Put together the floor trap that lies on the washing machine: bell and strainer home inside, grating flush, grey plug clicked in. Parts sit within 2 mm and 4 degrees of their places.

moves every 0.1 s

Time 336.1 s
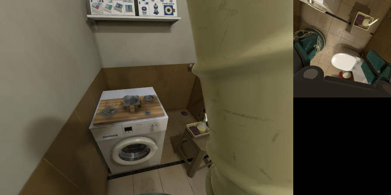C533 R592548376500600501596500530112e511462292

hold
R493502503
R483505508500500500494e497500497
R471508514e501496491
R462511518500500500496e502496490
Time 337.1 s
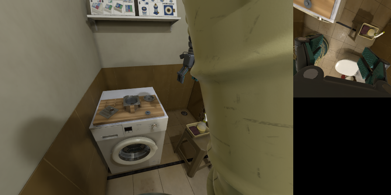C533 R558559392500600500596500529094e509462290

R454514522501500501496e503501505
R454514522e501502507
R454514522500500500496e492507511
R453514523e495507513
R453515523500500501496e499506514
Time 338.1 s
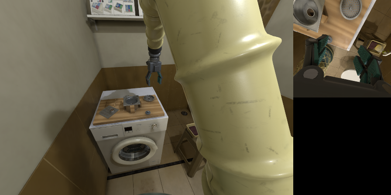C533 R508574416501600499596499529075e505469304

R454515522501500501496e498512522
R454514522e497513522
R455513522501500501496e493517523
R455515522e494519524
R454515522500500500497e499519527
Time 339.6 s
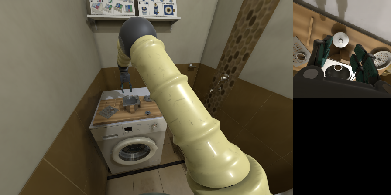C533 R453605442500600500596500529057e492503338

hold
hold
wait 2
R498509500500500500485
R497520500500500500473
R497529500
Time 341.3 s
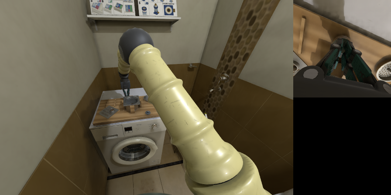C533 R451620442500600500596500529008e490509341

hold
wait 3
R500494500
R500486500
R500475500
R500467499
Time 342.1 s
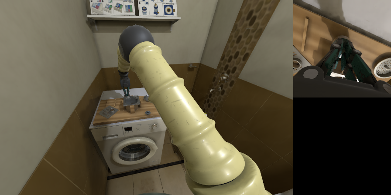C533 R451614442500600500596500529008e491506340

R500458499
R502453496
R508459484
R515470471e519464477
R520483461e523461474
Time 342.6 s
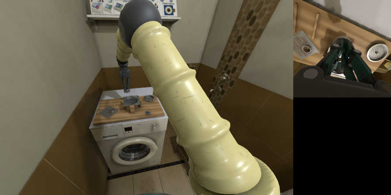C533 R454595438500600501596500529008e496493331

R522493457e517464470
R522500457e512470470
R519503461499499500500e510476473
R514508473
R508512486
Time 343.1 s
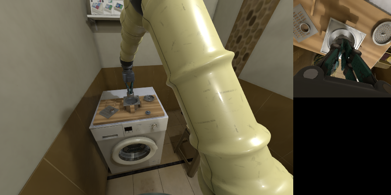C533 R465593416500600501595500530008e503477317

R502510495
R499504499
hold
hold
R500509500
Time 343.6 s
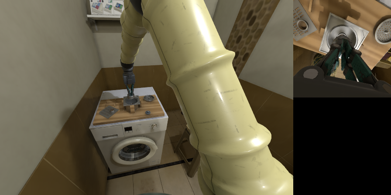C533 R466596414500600500595500530008e503477317

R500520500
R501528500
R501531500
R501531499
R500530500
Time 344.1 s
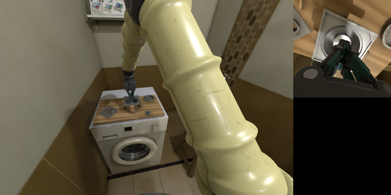C533 R466610414500600500595500530000e501482322

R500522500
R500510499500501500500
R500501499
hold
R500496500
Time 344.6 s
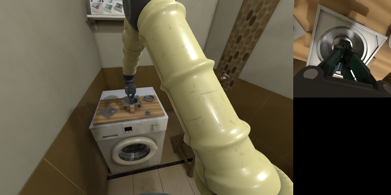C533 R466616414500600500596500529000e500485325

R500487500
R503475502500500500510
R510465508500500500508
R520466516500500500521
R531480527
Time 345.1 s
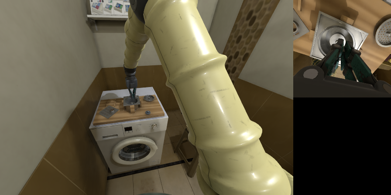C533 R471602418500600500596500529009e505480322

R540493534500500500527
R543500537
R544501537500500500518
R542502536
R539509533500500499510
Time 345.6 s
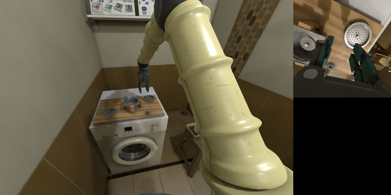C533 R491601435500600500596501529051e519485335

R530525525
R520535517
R509532508
R502522501
R499510499
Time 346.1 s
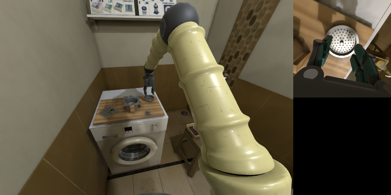C533 R503615445500600499596500529058e523495345

hold
hold
R500507499500500500476
R500515499500500500470
R499521499
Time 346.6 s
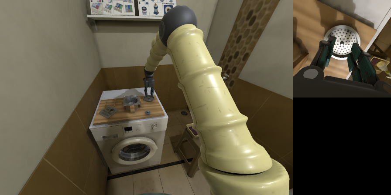C533 R503619445500600500596500529030e523496346

R499521500
R500516500
R500511500
hold
hold
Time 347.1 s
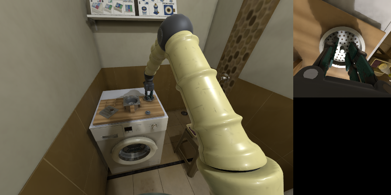C533 R503627445500600500596500529028e522500349

R500499499501500500472
hold
hold
hold
hold
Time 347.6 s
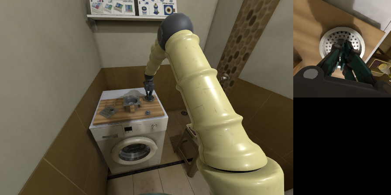C533 R503627445500600500596500529004e522499349

hold
R500493500
R500485500
R500472500
R499462499
